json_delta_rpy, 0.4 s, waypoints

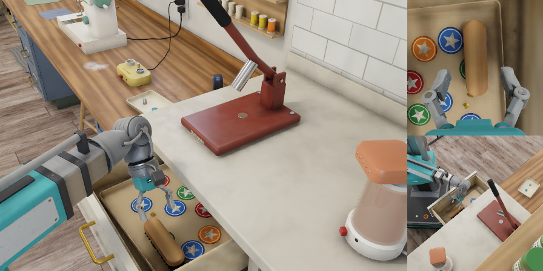R 328 443 843, 35 -34 -87, -70 -71 0, 59. Camera 553 -129 1497, -16 80 -58, 98 20 0

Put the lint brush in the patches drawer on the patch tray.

{"arm": {"position": {"x": -0.2, "y": 0.1, "z": 47.5}, "rotation": {"roll": 0.7, "pitch": 0.7, "yaw": 0.0}}}
